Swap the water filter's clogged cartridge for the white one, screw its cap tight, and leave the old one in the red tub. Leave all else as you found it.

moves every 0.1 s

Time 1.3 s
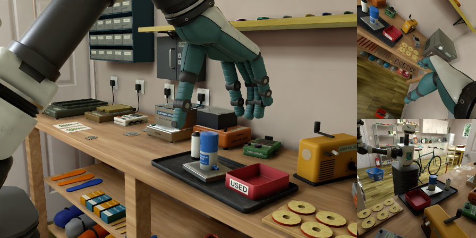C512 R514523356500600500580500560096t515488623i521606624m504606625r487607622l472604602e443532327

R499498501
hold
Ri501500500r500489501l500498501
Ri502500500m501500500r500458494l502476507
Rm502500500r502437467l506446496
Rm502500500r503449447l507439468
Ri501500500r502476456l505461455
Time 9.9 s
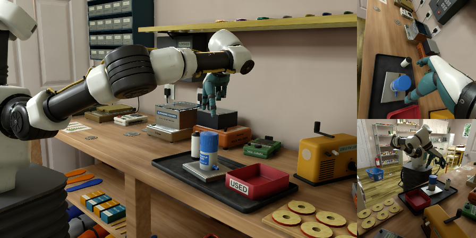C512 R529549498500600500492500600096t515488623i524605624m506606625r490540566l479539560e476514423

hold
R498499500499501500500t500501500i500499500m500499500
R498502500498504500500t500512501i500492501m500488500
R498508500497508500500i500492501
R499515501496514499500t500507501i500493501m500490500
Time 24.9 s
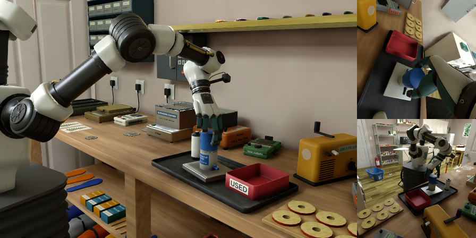C512 R529571498498599510521511403073t515503625i523590626m507591626r490540566l479539559e473495459

R497498499500562500500
R497498499500562500500
R497498500500561500500
R497498500500561500500
R497498500500561499500
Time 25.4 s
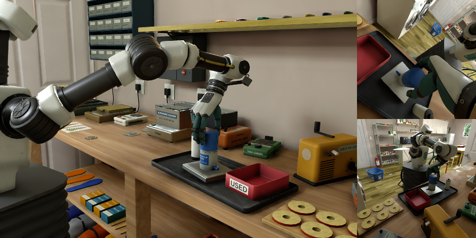C512 R529570498508599507424510436073t515503625i523590626m507591626r490540566l479539559e481507467

R497498500500562499500
R498498500500561500500
R498499500500562500500
R499499501500562500500
R498498501501561499500
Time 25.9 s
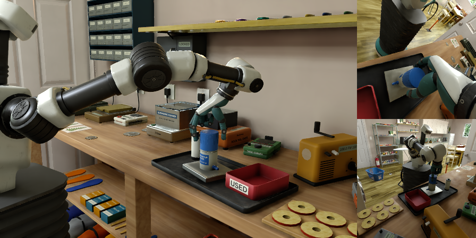C512 R529571498509599495407510536073t515503625i523590626m507591626r490540566l479539559e484513454

R498498501501560499500
R498498501501557499500
R499498501500552500500
R499498501500549500500
R499498501500546500500
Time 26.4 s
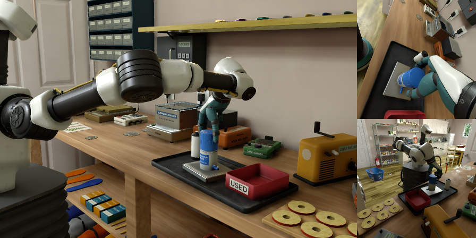C512 R529571498502599489474511596073t515503625i523590626m507591626r490540566l479539559e481517429

R499498501501544499500
R499498500500541499500
R499498500500538500500
R499498500500530500500t500508500i500491500m500490500
R499498500500517500500t500510500i500490500m500488500
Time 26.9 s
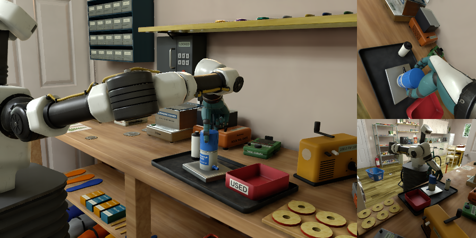C512 R529570498496599490535510593064t515506625i523586626m507586626r490540566l479539559e478526417

R498498500500507500500t500509499i500490499m500488499
R498498499500501500500t500508499i500497499
R498498500500492500500t500498500m500499500
R498498500500480500500t501513499i500494499m499493498r500500499l500500499
R497498500500469500500t502529495i499485498m499485496r500500497l500500497
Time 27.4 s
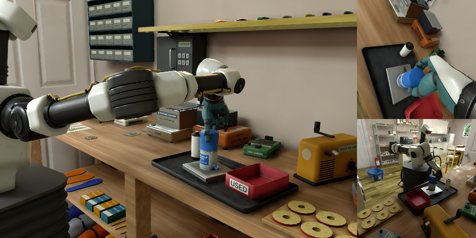C512 R529571498498599490521510597052t516512625i523579625m506579625r490540566l478539559e478525418

R497498499500462500500t503542488i498479496m499479493l501500497
R497498500500458500500t502540489m500480494r500500497
R497497500500456500500i499478496m500478494r500500497l501501498
R497497499500453500500t501535491i499480497m501480495l501501498
R497498499500450499500t501529494i499484498m501483496r500500497l500500498
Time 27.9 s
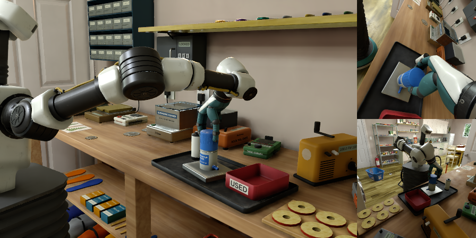C512 R529570498505599491449510585050t515513625i524579625m506578625r490540561l479540555e481516432

R497498498500447499500t500521496i499488499m500487497r500500497l500500498
R497498498500443500500t500515498i499491499m500490498l500500498
R498498498500440500500t499509499i499494500m500492499r500501497l500501498
R498498498500439500500t500507500i499495500m500494499l500501498
R498498498500438499500t499508499i499494499m500493498r500501499
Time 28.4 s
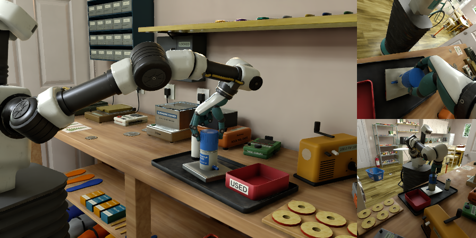C512 R528570498510600500401510502052t515512625i524579626m506578626r490541557l478541552e484513456

R499498498500437499500t500515499i499491499m500490498r500502500
R500498498500437499500t500524496i499487498m500487497
R500498498499438499500t501531493i499484497m500483495r499502499l500501500
R500498498499437499500
R501498499500437499500t500528495m500484496
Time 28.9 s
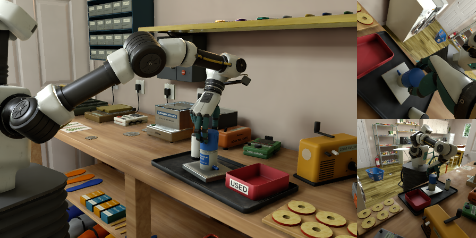C512 R528570498504600509451510413050t516513624i524579625m506578625r490543557l478542551e480506467

R501497499500437499500t500525495i498486498m500486496
R501497499501437499500t500522496i498487498m500487497
R501497500501438499500t500519498i499489499m500489498r500500499
R501497501501438499500t499516498i499491499m500490498
R501498501501437499500t499515498
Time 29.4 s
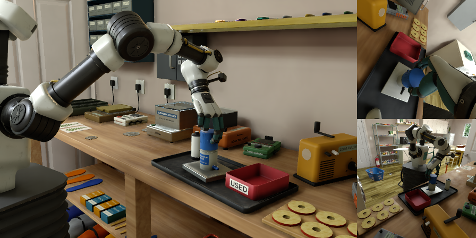C512 R529570497494599508553511416051t515512625i524579625m506578626r490543556l478542551e472494457

R500498501501437499500t500516498
R499498502501437500500t500518498i499490499
R499498502500438500500t501521497m500489497
R498498502500442500500i499489499
R497498502501447500500
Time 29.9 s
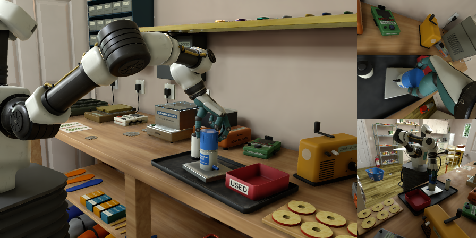C512 R529570498489599499599511505051t515512624i523578625m506578625r490543556l478542551e472502430

R497498502501452500500t500521497
R497498501500459500500
R497498501500469500500t500512499i500494499m500494499
R497498501500482500500t500501500i500499500m500499500
Rt500498500i500502500m500502500
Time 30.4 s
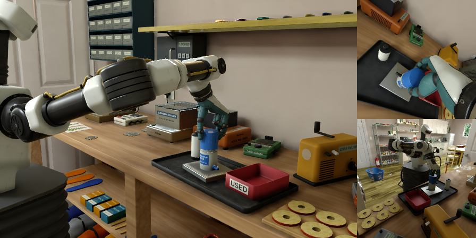C512 R529570498492600494583510555053t515511625i524579625m506579626r490543556l478542551e476520417

Rt500496500i500504500m500504500
R498498500500500501500t500495500i500506500m500507500r500499502l500499501
Rt500497500i500506500m501507500r500497503l501498503
Rt500499500i500503500m501504500r500498506l501498506
Rt500501500r500499504l500500504
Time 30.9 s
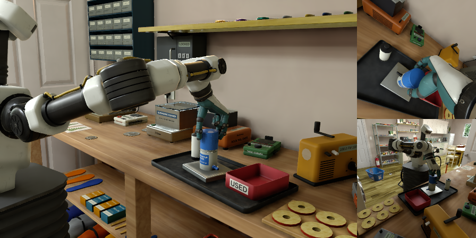C512 R529570498491599494582511556064t515507625i524586626m506586626r490540561l479540555e476520417

Rm500499500r500500503l500499503
R499498499500506500500t500496500i500505500m500504500r500500502l500500502
R499498499500518500500r500500502
R499498499500532500500r500500502l501500502
R498497499500542499500r500500502
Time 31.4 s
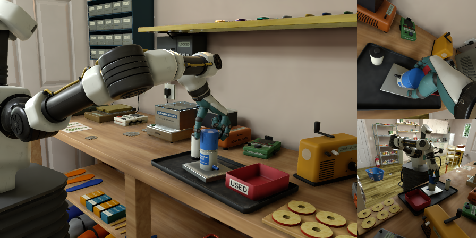C512 R529570498489599497595511528072t515503625i524591626m507590626r490540564l479540558e475514420

R498497500500547499500r500500502
R498498499499552498500
R499498499499557497500l500500501
R499498499499560497500
R498498500499561497500
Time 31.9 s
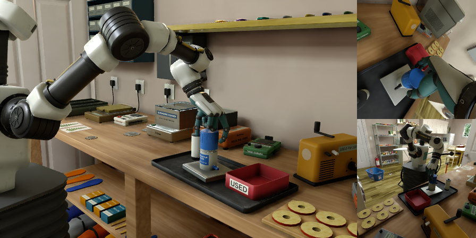C512 R529570497494600504578507438072t515503625i524591626m507590626r490540566l479539560e470494445

R498498500498562497500
R497498500497561498500
R498498500496561499500
R498498500496560500500
R498498500497553500500
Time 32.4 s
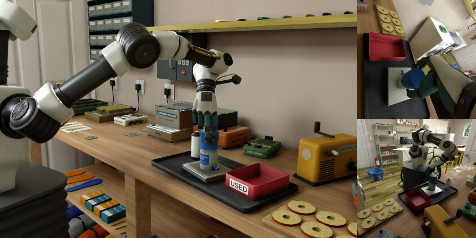C512 R529570498500600501483500401072t515503625i524591626m507590626r490540566l479539560e475500470

R498498499499541500500t500503500i500497500m500496500
R498498499500525500500t500511500i500489500m500488500
R498498499500512500500t500511500i500489500m500488500
Rt500511500i500490500m500495500
R498498500500498500500t500503500
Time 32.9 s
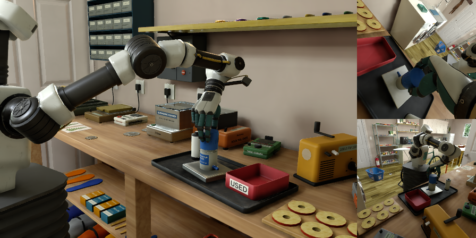C512 R529570498500600500453500412053t515512625i524580626m507581626r490540566l479539560e479507473

R498498500500488500500t501510499i500495499m500493498r500500499l500500499
R498498500500478500500t502526495i499488498m499484496r500500497l500500497
R498497500500465499500t503540488i498480496m499478493l501500497
R499497499500454499500t503540488i498480496r500500497
R499497499500448500500t502540488i498478496m500477493r500500497l501501498
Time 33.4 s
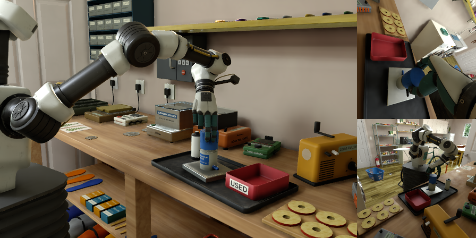C512 R529570498500600500506500400049t516515624i524579625m506579625r490540562l479539557e475499470

R499496499500447500500t502537489i498479496m500479494l501500498
R499496499500447500500t501532492i499482497m500482495r500500497l500500498
R499496499500447500500t500524495i499487498m500486497l500500498
R499496500500447500500t499518497i499491499m501490498r500501497l500500498
R499496500500447500500t498513499i499494500m501493499l500501498
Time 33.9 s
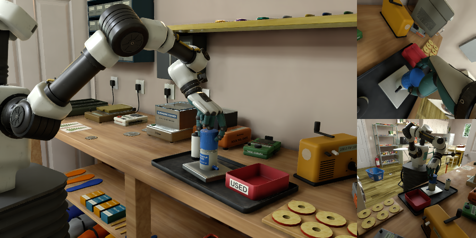C512 R529569498499600500584501446051t515513625i524578625m506578625r490541559l479540553e469491450

R498496500500447499500t498510499i499496500m501494499r500501498l500501498
R498496500500448499500r500501498
R498495500500455500500t499515498i499494499m500492498l500501499
R498494500500464500500t499522496i499490498m500489497r500502499
R498496501500478500500t501528495i499487498m500486496
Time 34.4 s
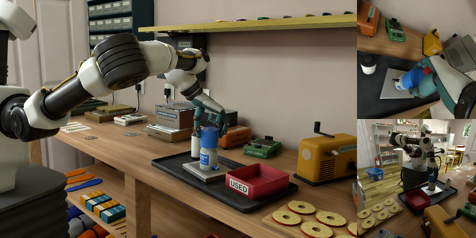C512 R529568498500600500598500520051t514513624i524578625m507579626r490543556l478542551e472509421

R498498501500490500500t502529494m500485496
hold
Rt503527495
Rt503526495i498488498m499486496l500500499
Rt503524496i498489499m499487497
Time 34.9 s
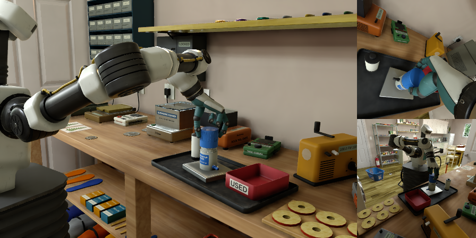C512 R529568498500600500597500524050t514513624i524578625m506579626r490543556l478542551e473513418

Rt502523496i498490498
R499498499t502522496m500488497
R499498499
R499498499t502523496
Rt502525496i499489499m500487497
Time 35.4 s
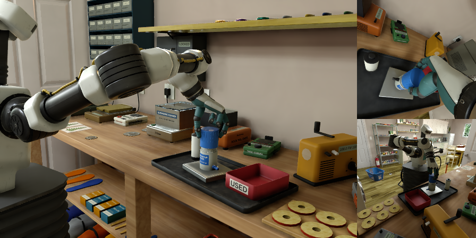C512 R529568497500600500597500524050t515513624i524578625m506578626r490543556l478542551e473513418

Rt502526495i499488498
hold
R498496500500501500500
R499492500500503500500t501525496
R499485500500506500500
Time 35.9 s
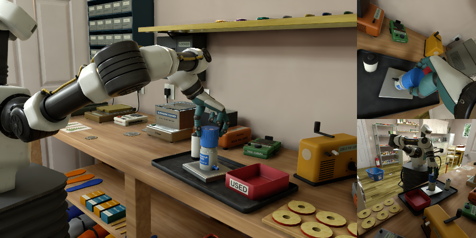C512 R529567497500600500598500521050t514513624i524578625m506578626r490543556l478542551e473512419

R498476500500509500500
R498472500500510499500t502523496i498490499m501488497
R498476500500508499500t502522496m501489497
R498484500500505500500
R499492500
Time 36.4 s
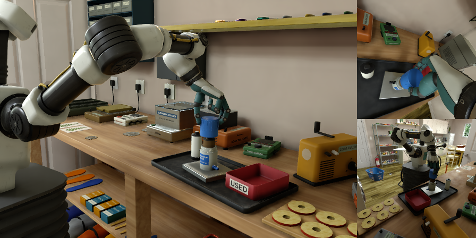C512 R529557497500600500600500509050t514513624i524579625m507578625r490543556l478542551e468501424

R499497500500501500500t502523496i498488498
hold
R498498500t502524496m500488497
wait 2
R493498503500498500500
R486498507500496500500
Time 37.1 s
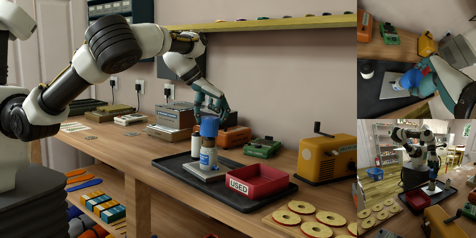C512 R528557498500600500600500509050t514513624i524578625m506578625r490543556l478542551e468500424

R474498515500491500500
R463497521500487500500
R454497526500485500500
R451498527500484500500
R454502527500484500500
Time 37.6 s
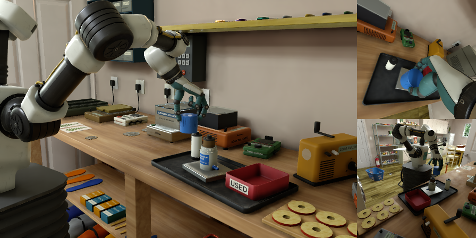C512 R510557509500600499595500530050t514513624i524578625m506578625r490543556l478542551e462492427

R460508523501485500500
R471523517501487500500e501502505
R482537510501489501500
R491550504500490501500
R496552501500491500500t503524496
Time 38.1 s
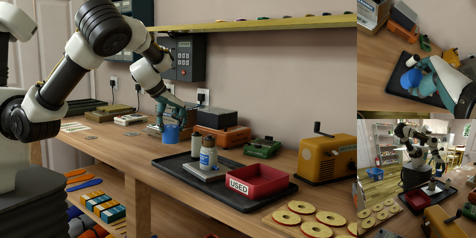C512 R498571516500600500587500550050t514513624i524578625m506578625r490543556l478542551e463492431

R498548500500493500500
R498537501501495500500
R498524501
R498512500500499499500t502519497i498491499m500491498
R498504500t500506500i499497500m500497500
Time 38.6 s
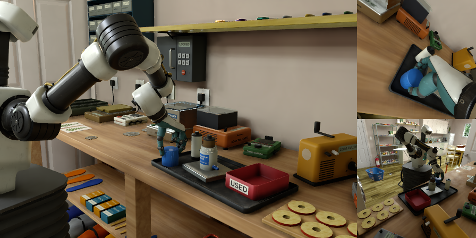C512 R498589516500600500582500557050t515513624i524579625m506578625r490543556l478542551e471498435

Rt500499500i500501500m500501500
R499499500t500497500i500503500m500503500
Rt500496500i500505500m500505500
Ri500505500m500507500r500498503l501499504
Rt500499500i500503500m500504500r500499503l500499503
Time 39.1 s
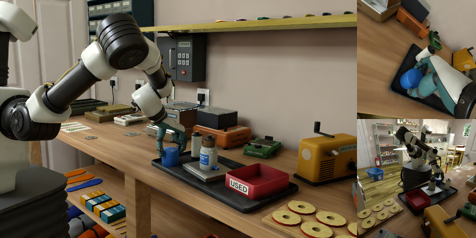C512 R498589516500600500582500557060t515508625i524584626m506583626r490543557l478541551e471498435

Rr500498507l501498506
Rt500501500r500500504l500499503
Rr500500504
Rr500500502l500500502
hold
Rr500500502
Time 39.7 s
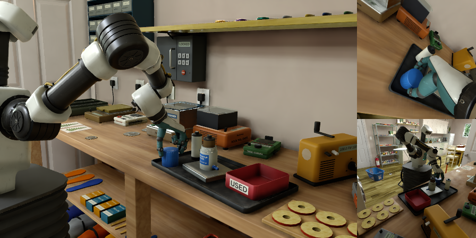C512 R498589516500600500582500557061t515509625i524585625m506585626r490541565l478539558e471498435

Rr500499502l501500502
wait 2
R498498501
hold
R498499501
hold
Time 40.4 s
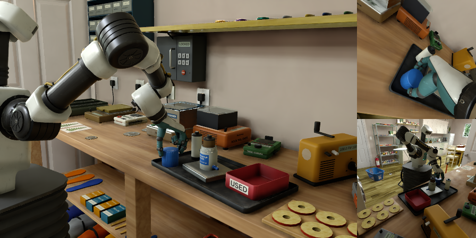C512 R498589517500600500582500557061t515509625i524585625m506585626r490540566l479539560e470498436

hold
hold
R498492500500501500500t500494500i500506500m500506500
R498483500500502500500
R499469500500503500500
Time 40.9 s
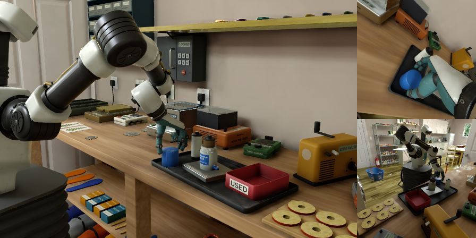C512 R497585517500600500583500555071t515504625i524590626m506590626r490540566l479539560e469497435

R499457500500505500500
R502450498500507500500
R508450495500508500500t500504500i500496500m500495500
R520461487500509500500
R532474480500510500500t500504500i500495500m500495500
